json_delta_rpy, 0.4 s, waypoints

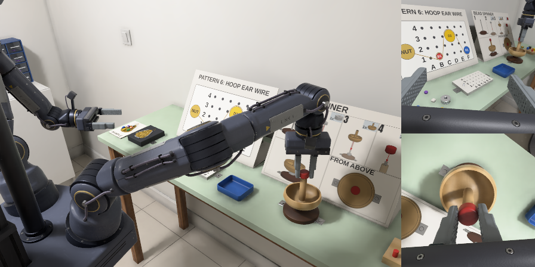R 398 -646 142, 0 0 -100, -37 93 0, 26. L 380 30 201, 50 -86 -7, -87 -50 2, 110. Camera -409 -814 696, 75 47 -46, 49 -87 -7

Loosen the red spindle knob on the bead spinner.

{"right": {"position": {"x": 0.7, "y": 0.1, "z": -0.5}, "rotation": {"roll": 0.5, "pitch": 0.1, "yaw": 51.9}, "grip": 0.00}, "left": {"position": {"x": 0.0, "y": 0.2, "z": -0.1}, "rotation": {"roll": -0.1, "pitch": 0.0, "yaw": 0.0}}}
